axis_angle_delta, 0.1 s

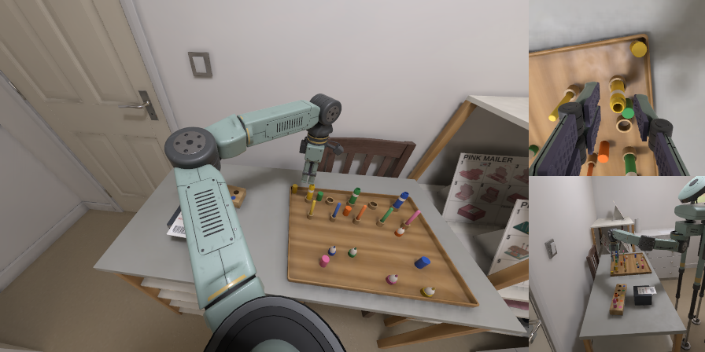R 743 -89 144, 0 0 -100, 99 -16 0, 34. Base. Camera 239 11 580, 73 10 -67, 13 -99 0

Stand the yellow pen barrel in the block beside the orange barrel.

position: 0.1 -1.9 -1.1; rotation: -0.88 -0.47 0.06 0.3
